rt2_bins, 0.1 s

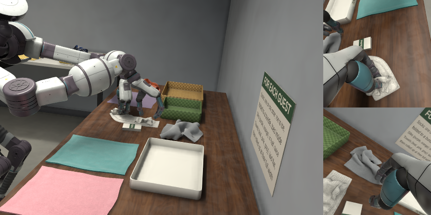R 951 -120 902, 3 0 -100, 100 -7 3, 49, tips 21 23 153, 30 93 154, 6 93 154. L 775 39 839, -21 32 -93, -50 78 38, 0, tips 21 -46 154, 28 -66 155, 4 -63 155. Base. Camera 1146 -1434 1402, -10 94 -33, 99 14 9

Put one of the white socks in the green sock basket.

0 128 128 128 128 128 128 149 128 128 128 128 128 128 128 128 128 128 128 129 128 128 128 255 127 137 132 128 121 131 128 122 130 128 128 128
